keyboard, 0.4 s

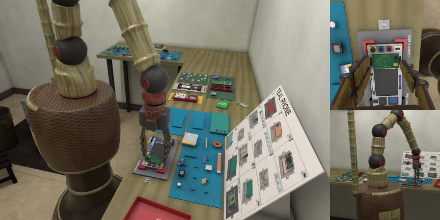R -26 529 597, 0 100 0, -97 0 24, 62. Camera 577, 1 51 86, 100 -2 0

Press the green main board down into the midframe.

> d3 f2 s1 k1 l2 x43
